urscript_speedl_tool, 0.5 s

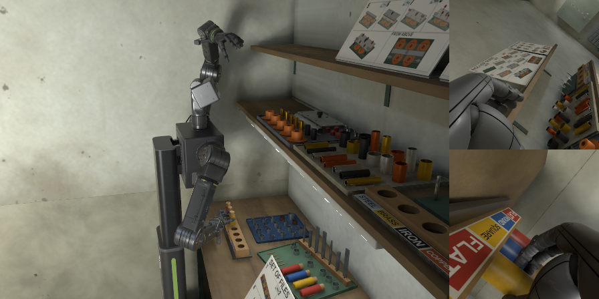R 11 932 1697, 81 13 57, -58 4 82, 28, tips 14 17 105, 21 59 106, 5 58 106, -8 36 47, -18 35 43. L 26 115 1535, 42 80 -44, -37 59 72, 81, tips 13 10 103, 18 -89 104, 3 -90 105, -11 -90 102, -24 -88 86. Base. Camera 1816, -1 32 95, 100 2 0

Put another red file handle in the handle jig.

speedl(in_tool([-0.103, -0.039, -0.037, 0.07, 0.39, 0.04]), a=5) # right
rq_move(110) # right
set_thumb([-0.002, -0.017, 0.000]) # right
set_index([0.000, 0.016, 0.000]) # right
set_middle([0.000, 0.020, -0.002]) # right
set_ring([0.000, -0.003, 0.014]) # right
set_little([-0.001, -0.003, 0.011]) # right
speedl(in_tool([0.001, 0.000, -0.001, 0.00, 0.00, 0.00]), a=5) # left
rq_move(0) # left
set_thumb([0.000, 0.000, 0.000]) # left
set_index([0.000, 0.000, 0.000]) # left
set_middle([0.000, 0.000, 0.000]) # left
set_ring([0.000, 0.000, 0.000]) # left
set_little([0.000, 0.000, 0.000]) # left
set_base([0.000, 0.000, 0.000])
